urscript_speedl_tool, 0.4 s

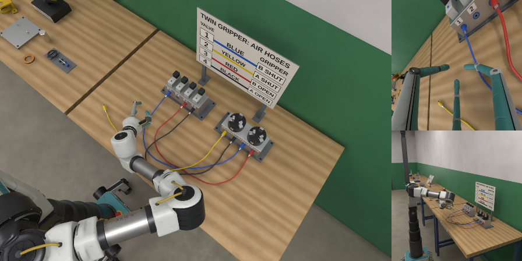R -252 1043 535, 2 60 80, 0 80 -60, 43, tips 0 -28 200, 24 14 200, -24 14 199. Camera 1998, 0 92 38, 100 -1 0

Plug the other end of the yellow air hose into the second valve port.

speedl(in_tool([-0.221, -0.019, 0.042, -0.02, -0.50, -0.35]), a=5)
rq_move(192)
set_thumb([0.000, 0.000, 0.000])
set_index([0.000, 0.000, 0.000])
set_middle([0.000, 0.000, 0.000])
